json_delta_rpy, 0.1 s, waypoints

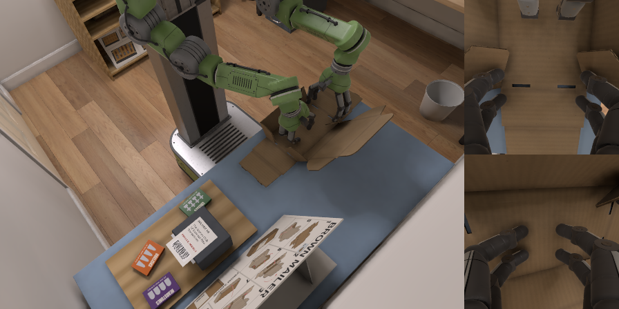R 519 -1 24, 3 29 -96, -2 96 29, 33, tips 18 -23 145, 18 26 147, -18 26 146, -18 -26 147. L 522 122 33, 1 -25 -97, -100 -1 0, 94, tips 19 56 147, 18 -54 147, -18 -56 147, -18 55 147. Base. Camera 903 -531 939, -44 29 -85, 67 74 -9

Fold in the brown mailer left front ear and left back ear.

{"right": {"position": {"x": -2.6, "y": 0.6, "z": -14.9}, "rotation": {"roll": 0.2, "pitch": -0.3, "yaw": 0.0}, "grip": 0.41, "thumb": {"thumb_x": -1.8, "thumb_y": -17.4, "thumb_z": 3.8}, "index": {"index_x": 0.0, "index_y": 0.9, "index_z": 0.0}, "middle": {"middle_x": 0.0, "middle_y": 0.4, "middle_z": 0.1}, "ring": {"ring_x": 0.0, "ring_y": -1.7, "ring_z": 0.3}}, "left": {"position": {"x": 1.2, "y": 30.1, "z": -0.8}, "rotation": {"roll": -4.1, "pitch": 0.1, "yaw": 0.0}, "grip": 0.80, "thumb": {"thumb_x": 0.0, "thumb_y": 5.0, "thumb_z": -1.0}, "index": {"index_x": 0.0, "index_y": -6.0, "index_z": -1.0}, "middle": {"middle_x": 0.0, "middle_y": -4.0, "middle_z": 0.0}, "ring": {"ring_x": 0.0, "ring_y": 5.0, "ring_z": 0.0}}, "base": {"forward": -0.5, "left": -0.3, "turn_left": 0.0}}
